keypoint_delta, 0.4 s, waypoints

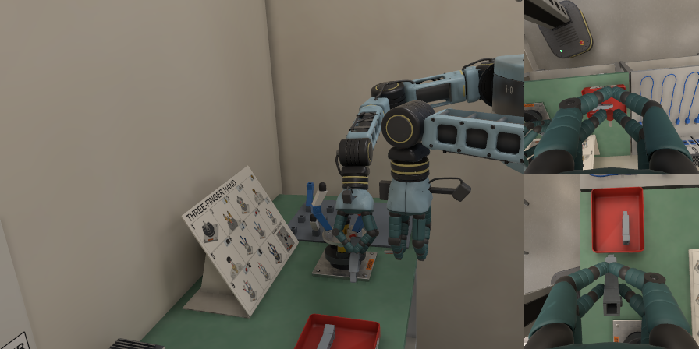R 162 493 973, -13 91 -39, -93 3 37, 0, tips 19 -9 128, 19 3 127, -19 15 131, -19 -16 131. L 218 385 731, 1 100 0, -46 0 -89, 0, tips 19 5 130, 19 -5 130, -19 -14 131, -19 9 131. Base. Camera 674, -3 29 96, 100 10 0

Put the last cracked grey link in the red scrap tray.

R500500502500499499500499499t500504498i500494497m500480491r500519491 L500500502498499495502499503t500490495i500515491m500519491r500480490 B512563468
